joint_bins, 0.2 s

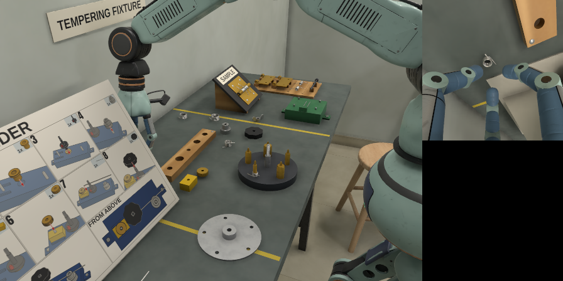R joints -14 47 66 11 58 -117, 598 204 916, -1 20 -98, -57 80 17, 30, tips 0 -23 146, 20 11 147, -20 11 146. Torso joints 276. Base. Camera 78 790 1357, 40 -77 -49, -90 -44 -4

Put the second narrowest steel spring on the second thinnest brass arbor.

128 135 123 131 126 127 54 128 128 128 128 128 128 128 128 128 128 128 128 128
